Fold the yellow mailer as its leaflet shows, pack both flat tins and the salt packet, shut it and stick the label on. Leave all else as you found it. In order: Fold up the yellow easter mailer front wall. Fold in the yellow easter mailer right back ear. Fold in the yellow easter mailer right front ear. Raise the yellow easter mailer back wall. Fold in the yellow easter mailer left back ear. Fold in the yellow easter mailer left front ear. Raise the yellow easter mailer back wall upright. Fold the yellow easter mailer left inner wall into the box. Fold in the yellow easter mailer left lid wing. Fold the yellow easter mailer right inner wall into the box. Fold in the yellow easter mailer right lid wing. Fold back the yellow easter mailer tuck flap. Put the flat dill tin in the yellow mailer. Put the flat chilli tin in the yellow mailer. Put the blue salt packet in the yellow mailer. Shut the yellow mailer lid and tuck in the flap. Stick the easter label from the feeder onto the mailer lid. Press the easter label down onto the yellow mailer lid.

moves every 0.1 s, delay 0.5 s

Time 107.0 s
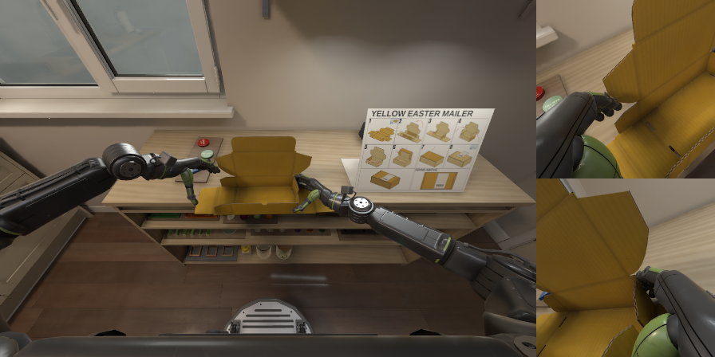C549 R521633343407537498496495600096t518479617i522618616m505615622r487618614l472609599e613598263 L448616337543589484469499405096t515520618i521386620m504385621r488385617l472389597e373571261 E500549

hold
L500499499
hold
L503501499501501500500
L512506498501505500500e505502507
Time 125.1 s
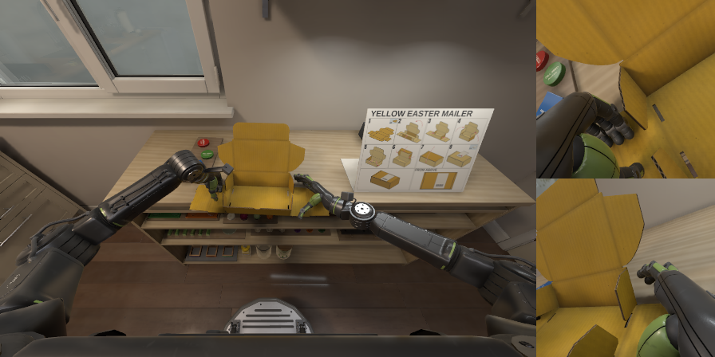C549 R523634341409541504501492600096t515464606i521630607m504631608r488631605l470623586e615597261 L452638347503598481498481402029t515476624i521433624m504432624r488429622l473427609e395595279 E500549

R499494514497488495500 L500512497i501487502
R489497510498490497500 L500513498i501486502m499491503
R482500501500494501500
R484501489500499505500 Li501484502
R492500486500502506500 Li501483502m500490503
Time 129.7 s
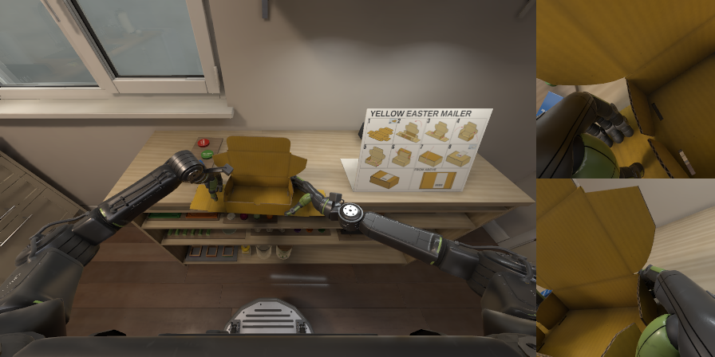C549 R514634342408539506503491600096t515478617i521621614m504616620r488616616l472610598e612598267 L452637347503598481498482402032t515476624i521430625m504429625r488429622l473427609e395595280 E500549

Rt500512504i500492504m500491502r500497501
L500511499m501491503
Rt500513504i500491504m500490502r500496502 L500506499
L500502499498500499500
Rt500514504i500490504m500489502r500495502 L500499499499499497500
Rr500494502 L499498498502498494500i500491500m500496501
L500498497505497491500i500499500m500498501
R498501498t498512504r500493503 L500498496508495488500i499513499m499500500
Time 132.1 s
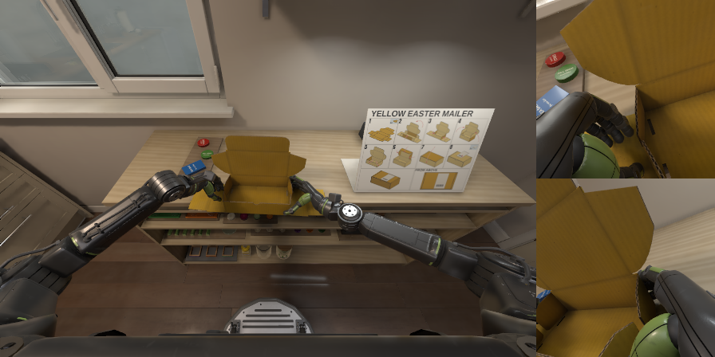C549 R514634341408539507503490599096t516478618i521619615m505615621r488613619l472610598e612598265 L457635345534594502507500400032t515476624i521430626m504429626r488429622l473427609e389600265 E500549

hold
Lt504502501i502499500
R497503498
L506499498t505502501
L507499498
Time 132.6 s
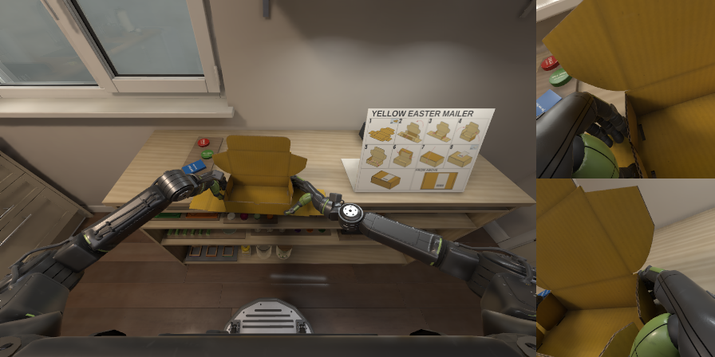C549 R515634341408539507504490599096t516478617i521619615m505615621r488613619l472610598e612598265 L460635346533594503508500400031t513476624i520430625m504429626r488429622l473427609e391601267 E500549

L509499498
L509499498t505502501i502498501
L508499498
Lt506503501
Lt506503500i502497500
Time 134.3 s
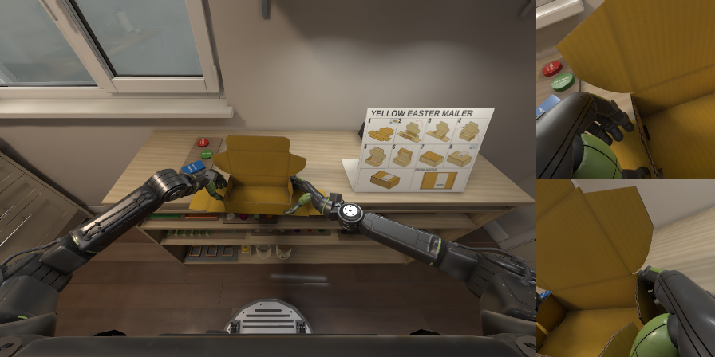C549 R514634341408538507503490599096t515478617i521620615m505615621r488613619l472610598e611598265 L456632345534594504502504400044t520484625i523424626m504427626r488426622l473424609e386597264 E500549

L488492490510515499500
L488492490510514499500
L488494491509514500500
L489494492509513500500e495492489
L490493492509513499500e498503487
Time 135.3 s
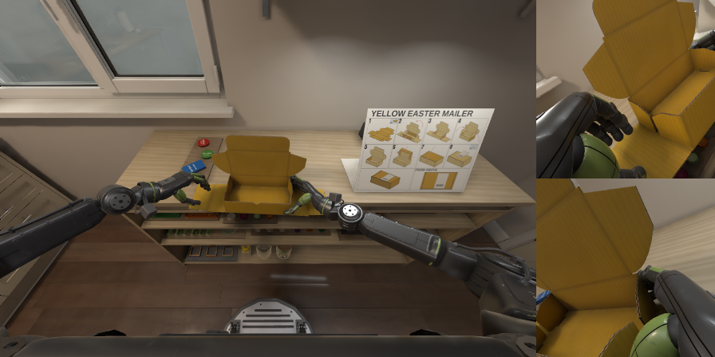C549 R514634341408539507503490599096t515478617i522619615m505615621r488613619l472610598e612598265 L442625335543589518450540423039t515480625i521426626m504426626r488426622l473424609e370576246 E500549

L492508480515498491500e516538459
L491509479515496490500e528550454
L489510479515495490500e539555455
L490511478515495490500e545550460
L491511478515496490500e550545469
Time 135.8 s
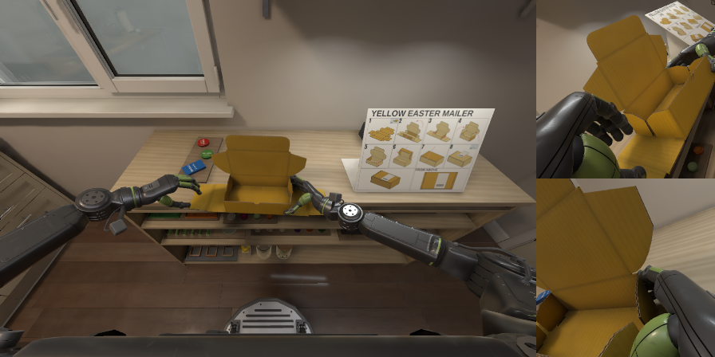C549 R514634341408539507503490599096t515478617i522619615m505615621r488613619l472610598e612598265 L437623329552581527440558444039t515480625i521426626m504426626r488426622l473424609e371584234 E500549

L493515484513495490500e550538479
Rt497512504i500495503 L497521491512492491500e545532489
L500527499511489493500
L502533506509486494500
L503536510508485494500e552526510
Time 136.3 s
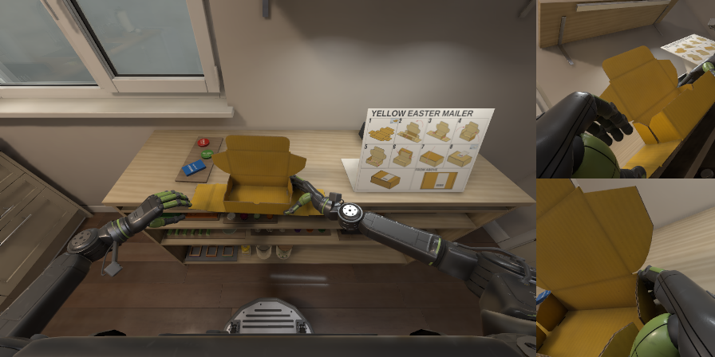C549 R514633342408539507503490599096t515478617i522619615m505615621r488613619l472610598e612598266 L432627320562561550455579458039t515480625i521426626m504426626r488426622l473424609e386606216 E500549

L504537510508485494500e554524516
L504537510508484494500e548519520
L504537510508484494500e538514524
L503525513506488496500e524508524
L502509517503494498500
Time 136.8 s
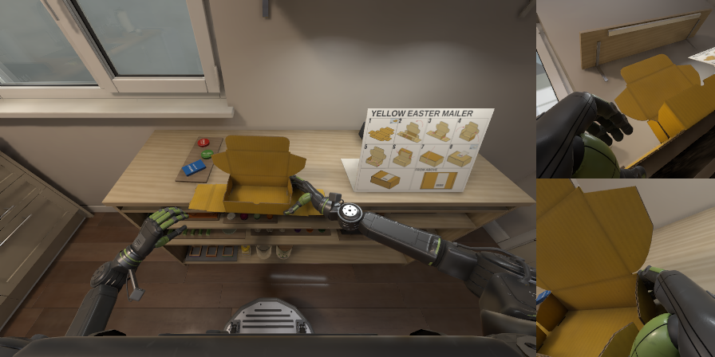C549 R514633342408539507503490599096t516478617i522620614m505615621r488613619l472610598e612598266 L431640318557537574476593472039t515480625i521426626m504426626r488426622l473424609e418626211 E500549

L501498520
L501494520
L500494514
L500497506
hold
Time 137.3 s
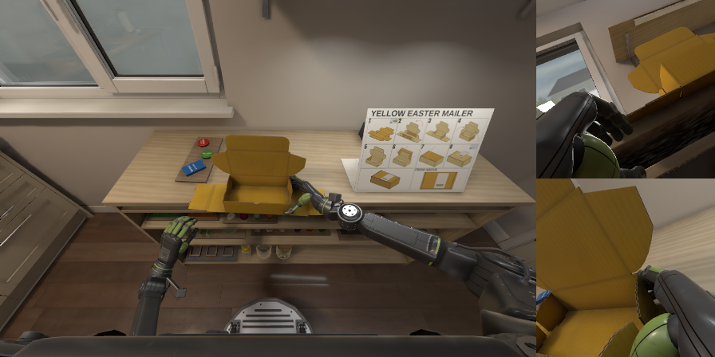C549 R514634341408538507503490599096t516478617i522620615m505615621r488613619l472610598e611599266 L432657325538520590492598481039t515480625i521426626m504426626r488426622l473424609e435633223 E500549

hold
L499489500499504501500
L499478501497509502500
L499473502497510502500
L499474502497510502500
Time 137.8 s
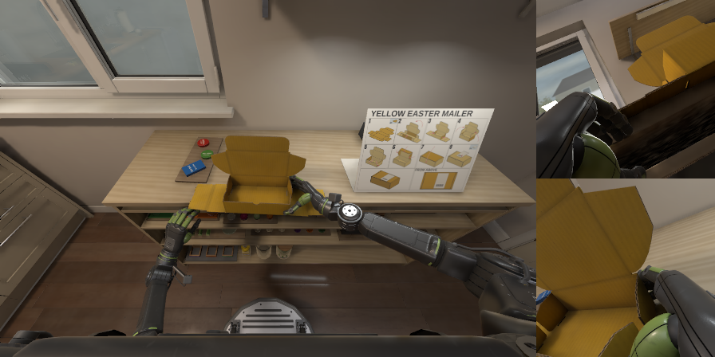C549 R514634341408538507503490599096t516478617i522620615m505615621r488613619l472610598e611599266 L432655332538520590492598481039t515480625i521426626m504427626r488426622l473424609e435633227 E500549

L499474502497511502500e473494497
L499474502497511502500e471492499
L500474502497510502500
L501474503497510502500
L506477504498510503500
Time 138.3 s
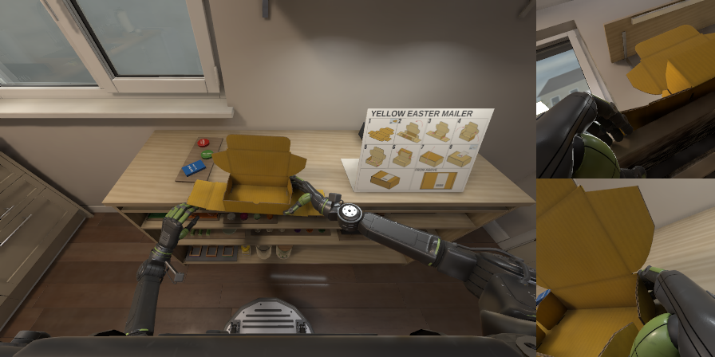C549 R514634342408538507504490599096t516478617i521621614m505615621r488613619l472610598e611599266 L433647332548524584487597479039t515480625i521426626m504427625r488426622l473424609e427632225 E500549

L512480506499509504500
L515481506499508505500
Rt494513504i502494503m498488503r500492503 L516481507499508506500
L516481506499508506500
L515483506499507505500i500498500e484492512
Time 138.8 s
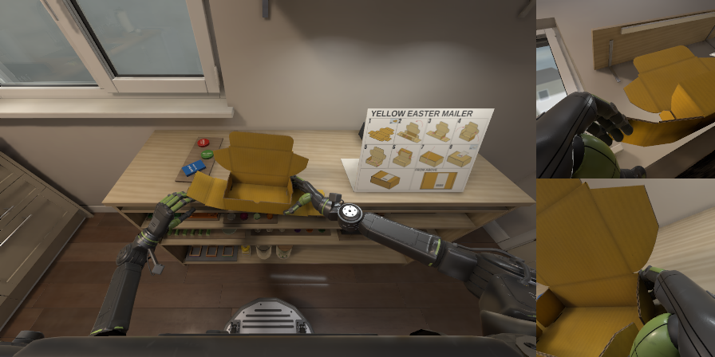C549 R514633342408538507504490599096t517478617i521621614m505615621r488613619l472610598e611599265 L433633333562531572479595477038t515480625i521428626m504427625r488426622l473424609e414627226 E500549

L509489503500505503500i500498500
Li500498500
Li501498500
L500499500
Li501498500
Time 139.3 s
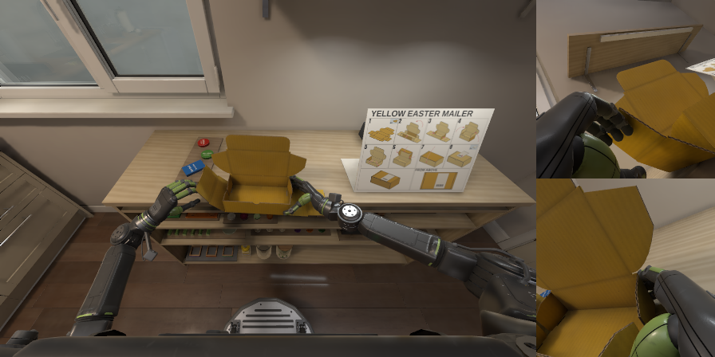C549 R514634341408538507503490599096t516478617i522620614m505615621r488614619l472610598e611599265 L441625336568538562467592479038t515480625i521428626m504427625r488426622l473424609e408625231 E500549

L502498501
L504498502501500501500
L506497502501500502500
L506497502501500502500i499498500
L505497503501501502500
L505498503
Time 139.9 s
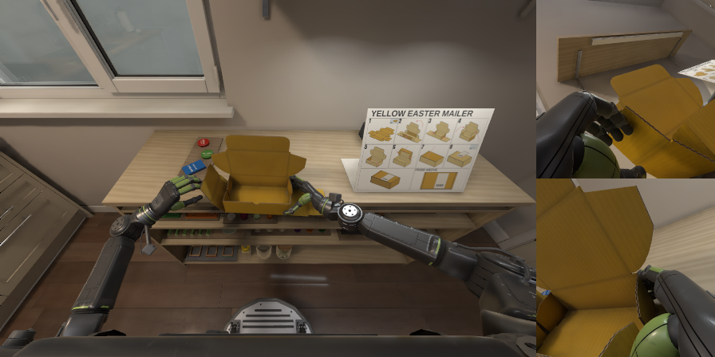C549 R514634341408538507503490599096t515478617i522620614m505615621r488614619l472610598e612598266 L443622337570540559464591480039t515480625i522427625m504427625r488426622l473424609e405623233 E500549

L506498503501500501500i500498500
R500499500500500500500 L500499500500500500500
L499501498500501501500
hold
Rt497512504i500496502m499488502r500492502
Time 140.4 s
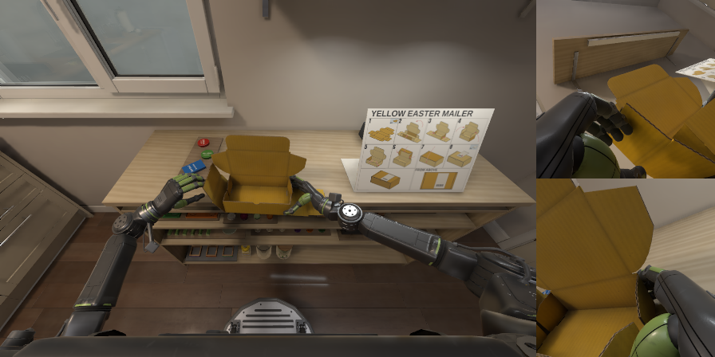C549 R514634341408538507503490599096t515478617i522620614m505615621r488614619l472610598e612598266 L446621339569541559461590482038t515480625i520427625m504427625r488426622l473424609e405623235 E500549

Li501498501
hold
Rt498512504r500491503 Li502498501r500496500l500502500
R500500499 L502499499500500501500r500488501l499509500
Lr501488501l500511500
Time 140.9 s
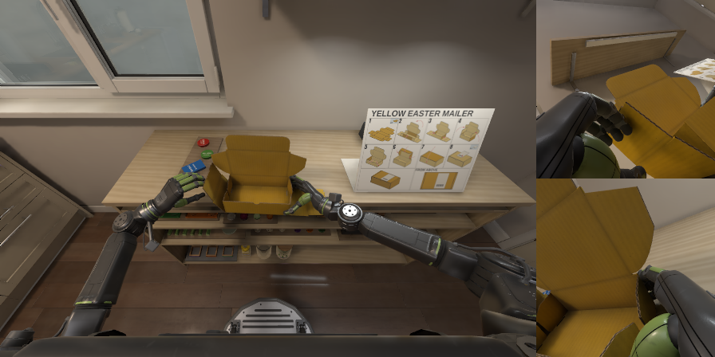C549 R514633341408538507503490599096t515478617i521620614m504614621r488613618l472610598e612598265 L445621339569542559461590483039t515480625i520426625m504427625r488426622l473424609e405623235 E500549

Lr500488500l500511499
Lr500488499l501510498
Lr499488499l501510498
L502500499r499488499l502509497
Lr500489498l503509497
Lr500491499l504508496
Lr500493499l504508496
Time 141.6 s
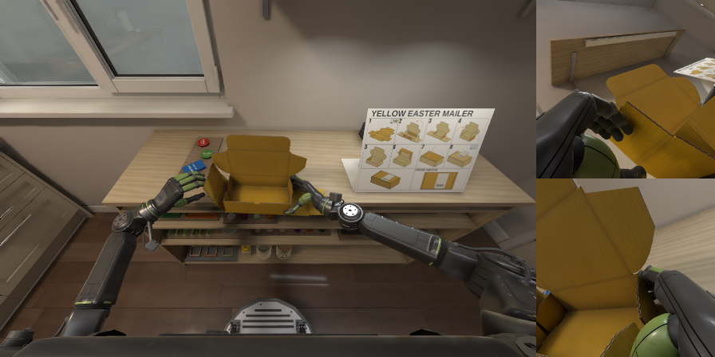C549 R514633341408538507503490599096t515478617i521620614m504614621r487613618l472610598e612598265 L445621339569542559460590483039t515480625i521426626m504427625r488412622l472436609e405623235 E500549

Lr500495500l503508496
Lr500495499l503508495
Lr500496499l503508495
Lr500497499l503507494
L500499502499505502500l503507494
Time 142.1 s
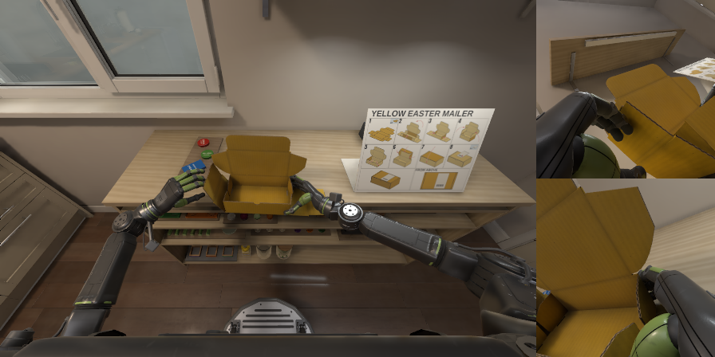C549 R514633341408539507503490599096t515478617i521620614m504614621r487613618l472610598e612598265 L445621339569542559460590483039t515480625i521426626m504427625r487395621l476450604e405623235 E500549

L497499506496512504500l503506494
L494498509495516506500l502506493
L494497511495516507500
L496496512495516507500i500499500l501503496
L498496513496516508500l501502496
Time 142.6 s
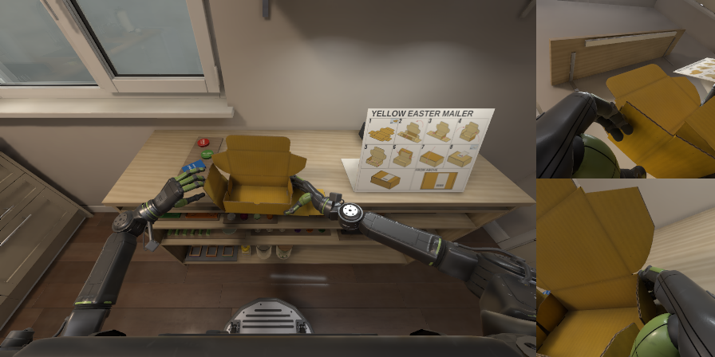C549 R514633341408539507503490599096t515478617i521620614m504614621r487613618l472610598e612598265 L445621339569542559460590483039t515480625i521426626m504427625r487389620l480461598e405623235 E500549

L499496513497516509500
L499496514497516509500l500501497
L499496514497514508500l500500497
L500496514497512507500
L501497514498508505500l500500497
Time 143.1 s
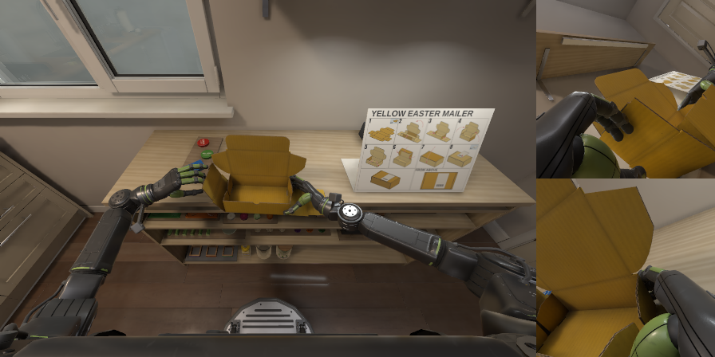C549 R514633341408538507503490599096t515478617i521620614m504614621r487613619l472610598e612598265 L444621343577553536448584488039t515480625i522426626m504427625r487388619l483469589e398615252 E500549

L502498514l500500497
L502499509500501501500l500500497
Rt496513504m500489502 Lr499499500l500500497
Lr498499501l500500497
L500499499r498500501l500500497
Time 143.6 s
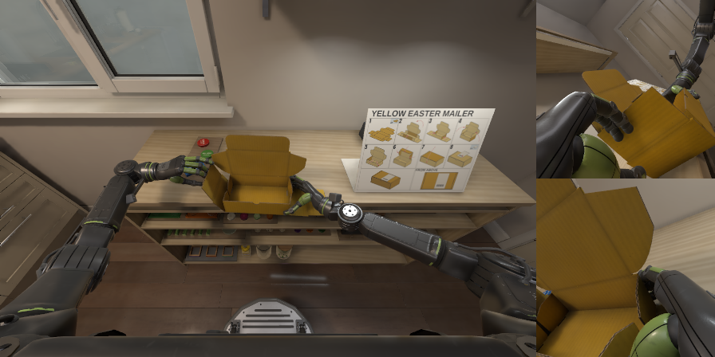C549 R514633341408539507504490599096t516478617i521620614m504614621r487613619l472610598e612598265 L443620350575566509434575501039t515480625i522425626m504427625r487388619l484470583e401602278 E500549

Lr498500501l500500497
Ll500500497
Rt494512504i501497502r501491503 L502498499r499501500l500500497
L505498499500500499500r500500499l500500497
L506498499500500498500r501498498l500500497
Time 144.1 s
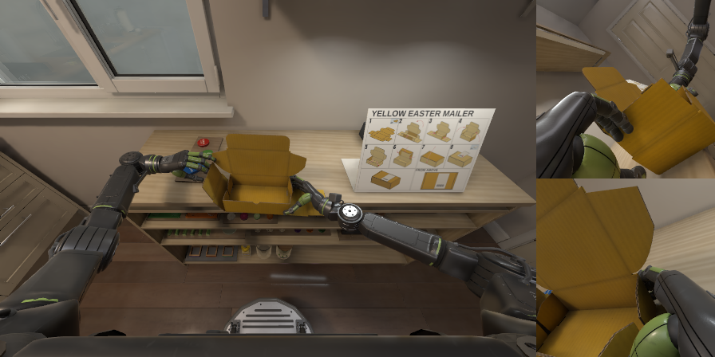C549 R514633341408539507504490599096t516478618i521620614m504615621r487613619l472610598e612598265 L443620353574567508433574502039t515480625i522425626m504427625r487387620l484470578e403600281 E500549

L506498499r501497497
L506497499500499499500r501497498l499499498
L507497499501499498500l499499498
L506497499501500498500r500500501l499499498
L506497499500500498500r499503503l500499497
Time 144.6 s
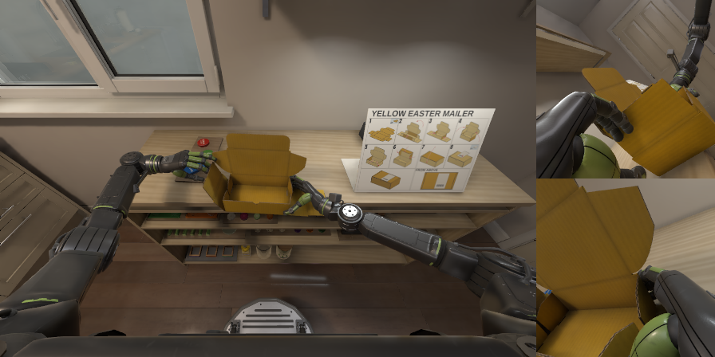C549 R514633341408538508504490599096t515478617i521621614m504615621r488613619l472610598e612598265 L444619353575566508434575502039t515480625i522425626m504427625r487388620l484470573e404601281 E500549

L506497499r498505503l500499497
Lr497505503l500499497
Lr497504502l499499497
Lr497501501l499499497
Lr498498499
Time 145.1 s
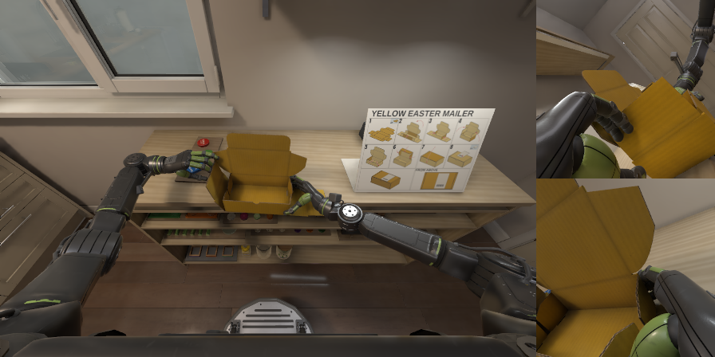C549 R514633341408538508504490599096t515478617i521621614m504615621r488613619l472610598e612598265 L447618353577563509436577502039t515480625i522425626m504427625r488386619l483469570e404602281 E500549

L502499499501499500500r500495497l500499497
Rt497513504r500491503 L506500496503494498500r502495497l500499498
L511500491506489495500r503495497l500499498e493520471
L513499488507487494500r504496497e494523464
L513499489507487494500r502499498e498522465
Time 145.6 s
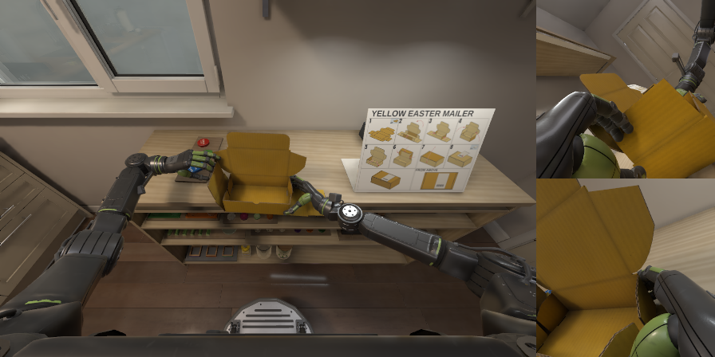C549 R514633341408538508504490599096t515478617i521621614m504615621r488613619l472610598e612598265 L448618353577563509437577502039t515480625i522425626m504427625r485390622l482468565e405603280 E500549

L513500490507486495500r500502501
L512501491507486496500r498503502
L512501492507486497500
L512502493507485497500
L512502493507485498500r499501501
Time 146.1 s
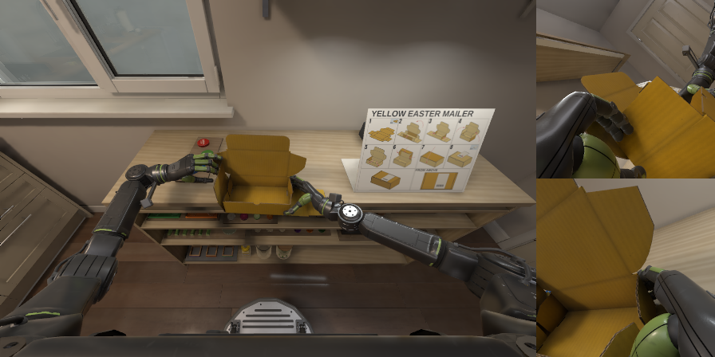C549 R514633341408539507503490599096t515478617i521621614m504615621r488613619l472610598e612598265 L453618351578555529443582499039t515480625i522426626m504427625r489384617l482466562e402612266 E500549

L511503493506487498500
L508502495503492499500
hold
hold
hold
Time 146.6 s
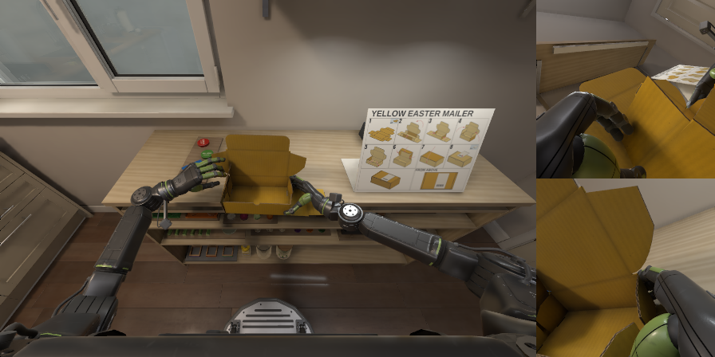C549 R514633341408539506503490599096t515478617i521621614m504615621r488613619l472610598e612598265 L459619348569546556448585494038t515480625i521427625m504427625r487387619l482466562e407622249 E500549

L506502498501499505500i499500500r501537502l498492529
L510504498502497511500l490461547
L511505498502497514500l489464541
L509505500501499516500i501500500r500511499l492466519e482489504
L508505501500500517500l500487502e477485509
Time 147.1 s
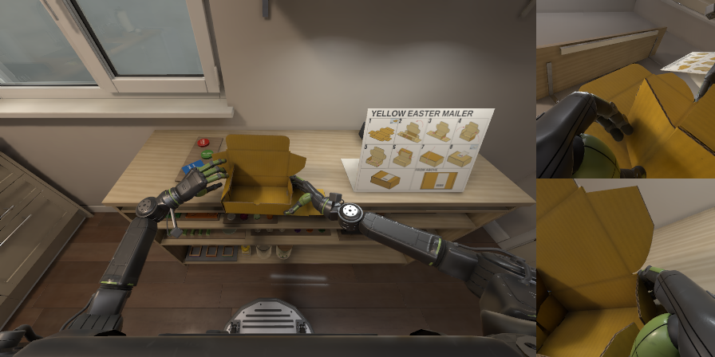C549 R514633341408538507503490599096t515478617i521621614m504615621r488613619l472610598e612598265 L460619347565543562450586492038t515480625i521427625m504427625r487388620l482466562e410625245 E500549

L506504501500501516500l500493501
L503502500500501510500
Li501502500
L500500500500500501500
hold
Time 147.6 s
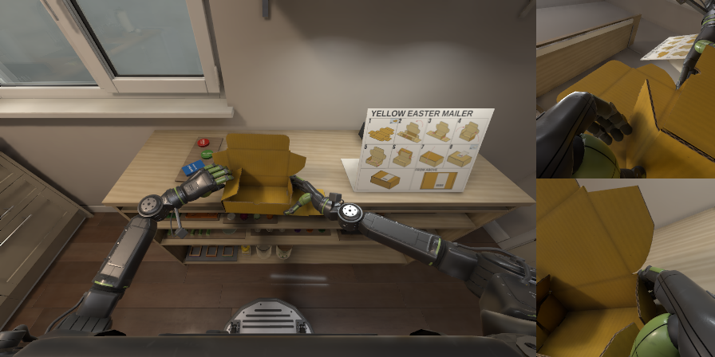C549 R514633341408538507503490599096t515478617i521621614m504615621r488614619l472610598e612598266 L464622347550556566430571492039t515480625i520426625m504427625r488426622l472428609e402620245 E500549

hold
L500500500500500501500
L501502500500501506500i501503500
L503503501501501511500
L504503501501502513500
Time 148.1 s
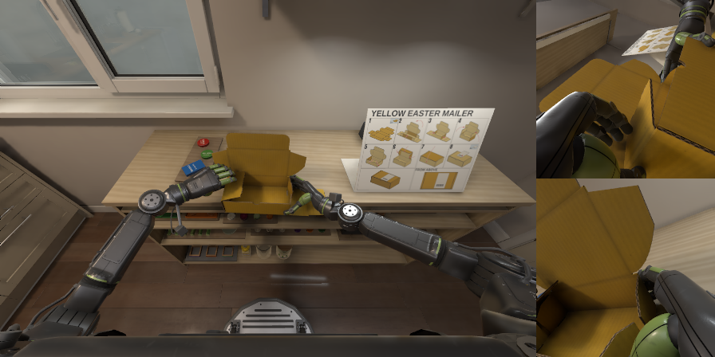C549 R514633341408538507503490599096t515478617i521621614m504615621r488614619l472610598e612598265 L464623347545560566424565493039t515480625i521426626m504427625r488426622l472424610e399618247 E500549

L504503501501502514500
L503503501501502514500i500502500
L503502501501502513500
L502502500500501508500i499502500
R500499499500500500500 L499500499500499497500i500502500
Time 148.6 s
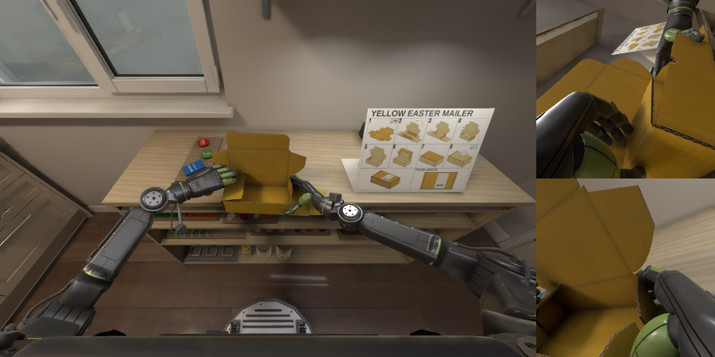C549 R514633341408538507503490599096t515478617i521621614m504615621r488614618l472610598e612598265 L465624348538565566416554495038t515480625i522427626m504427625r488426622l472424610e396615250 E500549

Li500501500
Li500501499
Li500501499
hold
hold
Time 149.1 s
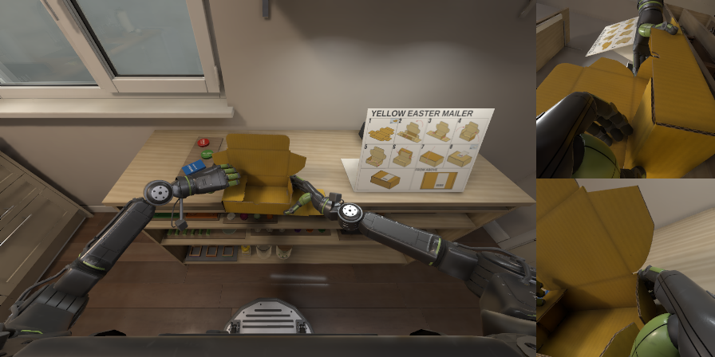C549 R514633341408538507503490599096t515478617i521621614m504615621r488614618l472610598e612598265 L466624348530569566409542497038t515480625i521427626m504427625r488426622l472424610e393611254 E500549

L500500500500501501500i501502500
L501501501499502506500
L501503502499502510500
L502506502500502513500
L503509502500502516500
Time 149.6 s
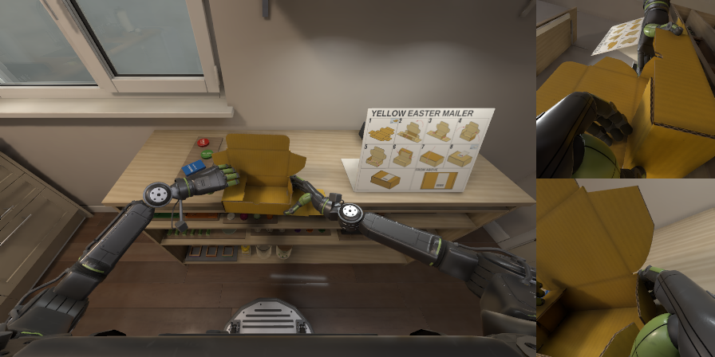C549 R514633341408538507503490599096t515478617i521621614m504615621r488614619l472610598e612598265 L466624348531568566410544497039t515480625i521427625m504427625r488426622l472424610e394612253 E500549

L499500499499499496500
hold
hold
hold
hold
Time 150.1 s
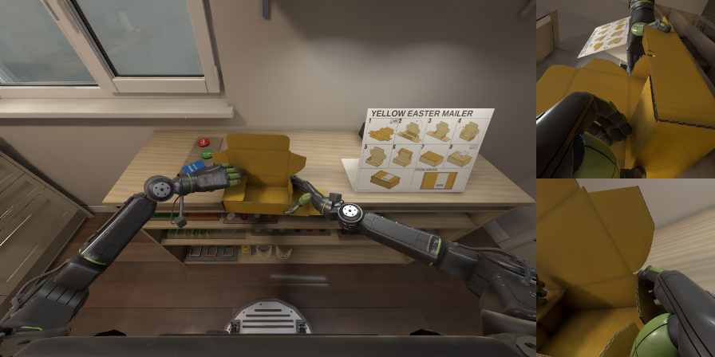C549 R514633342408538507504490599096t515479617i521621614m504615621r487614619l472610598e612598266 L466624349524571566405531501039t515480625i520426625m504427625r488426622l472424610e393609258 E500549

hold
Rt499507503i500497501m500494501r500495502
Rt500501500i500499500m500499500r500499500
Rt502498499i500502499m500502499r500502499l500502499
Rt500496497i500505496m500504497r500504497l500504497
Rt502491495i500508494m500507494r500508494l499511490 Li500503501
Rt499491494i500507494m500507493r500512489l498510491
Rt498494494i500504496m500507494r500509493
Rt498498497m500503497r500504496
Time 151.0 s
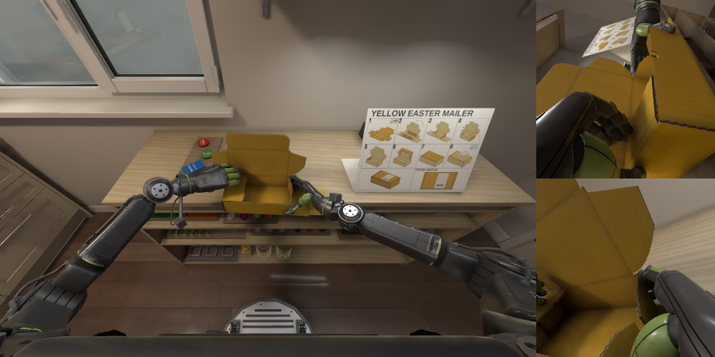C549 R514633341408538507503490599096t516478617i521622613m504616620r487615618l472610598e612598265 L466624349528571565407537499039t515480625i521427625m504427625r488426622l472424610e393609256 E500549

Rt499500500 Li500502499
Rt500501500i500499501r500497503l501498502
Rt500505504i500497503m500498501r500496503l501497503
Rt500505503
Ri500497502
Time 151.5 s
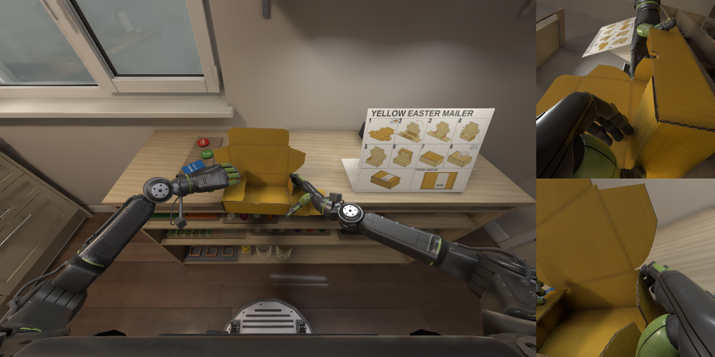C549 R514633341408539507503490599096t515467610i521630606m504625613r487627608l470622588e612598265 L466623349528571565407537499038t515480625i521427626m504427625r488426622l472424610e393609256 E500549

Rt500505503i500497502m500499501r500499501 Li501501499
Rt500506504i500496503m500499501l500499501
R499499498m500498501
R499499497t500502502i500498502m500499501r500499501
R498500496i500497502m500499501r500498501l500499501
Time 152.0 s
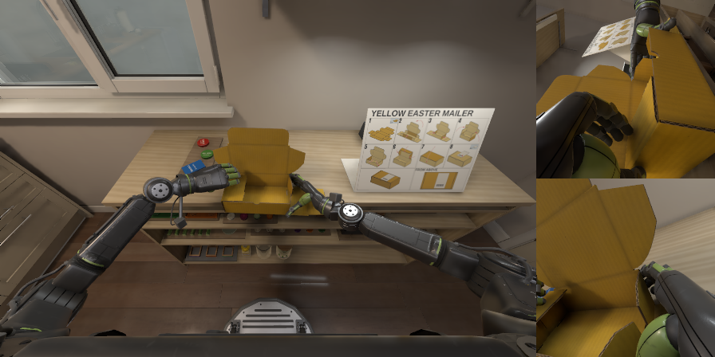C549 R514633341408538507503490599096t515469611i521629608m504624613r487623611l471619590e612598265 L466623349527571565407537499038t515480625i521427626m504427625r488426622l472424610e392609256 E500549

R498500496t500501501m500499501
Rr500498501l500498502
R499499498 Li500501501
Rt500499499r500499501
Ri500499501 Li500500501
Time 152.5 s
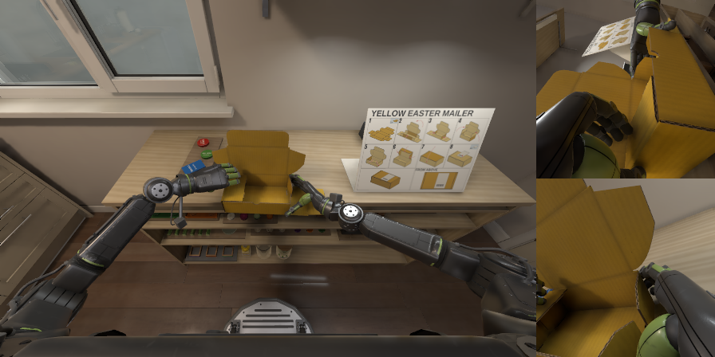C549 R514633340408538507504490599096t515473615i521627609m504623614r488621612l471618591e612598265 L466624349527571565407537499038t515480625i521427625m504427625r488426622l472424610e393609256 E500549

Rt500498499 Lt500499499
Rt500495497i500498502m500504498r500506495l499505495 L500502500500500502500
Rt500495497 L500505500500500503500
R500499499 L499506500500500504500
Ri501497502l500502498
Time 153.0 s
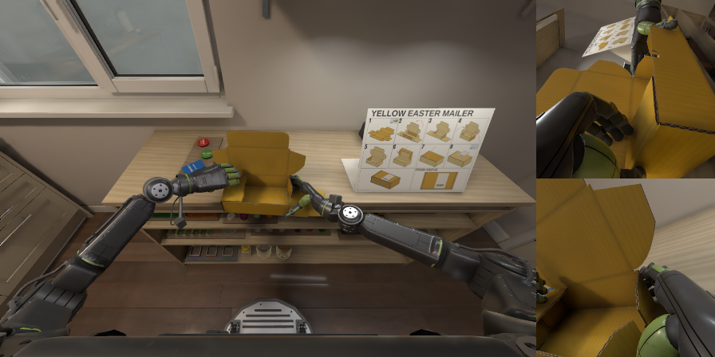C549 R514633340408538507504490599096t515474614i521626610m504622615r488619614l472616593e612598265 L466623349527571565407537499038t515480625i521428626m504427625r488426622l472424610e392609256 E500549

Ri501497502 L500499500500500499500
hold
R500499500i501497502
Li500502500
Li500502499
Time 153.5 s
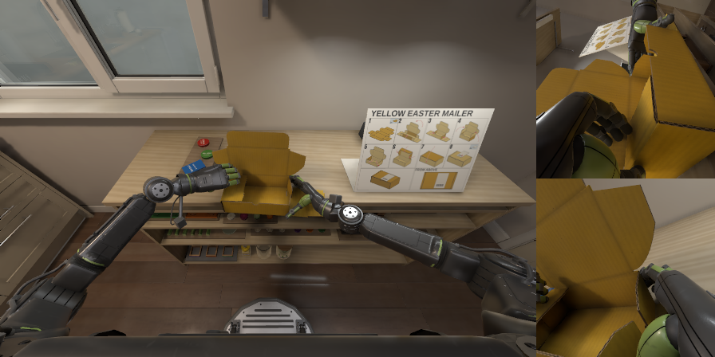C549 R514633340408538507504490599096t515468611i520626610m504625613r488625609l471621588e612598265 L466624349525571566406534499039t515479624i520425626m504427625r488426622l472424610e392609257 E500549

hold
L500500499500500501500
L500502499500500502500
L500504499500500503500t500500501
Ri501500500 L500507499499500504500i501502500
